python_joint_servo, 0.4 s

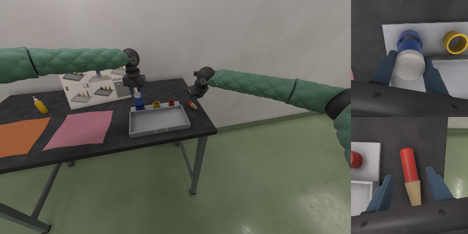R joints 86 38 -90 100 -110 64 -145, 882 -74 57, 41 24 -88, 51 -86 0, 53. L joints 104 45 -106 97 98 -82 51, 824 243 104, 0 0 -100, 1 -100 0, 43. Torso joints 594. Base. Camera 150 4 513, 77 3 -64, 3 -100 0
right.servo_j([1.509, 0.663, -1.571, 1.742, -1.912, 1.126, -2.529])
right.gripper.move(0.053)
left.servo_j([1.811, 0.788, -1.854, 1.700, 1.719, -1.434, 0.888])
left.gripper.move(0.043)
torso.move(0.594)
base.move(0.000, 0.000, 0.000)

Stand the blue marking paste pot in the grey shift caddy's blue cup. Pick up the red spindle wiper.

right.servo_j([1.471, 0.639, -1.588, 1.707, -1.962, 1.093, -2.510])
right.gripper.move(0.043)
left.servo_j([1.788, 0.789, -1.856, 1.703, 1.699, -1.416, 0.893])
left.gripper.move(0.039)
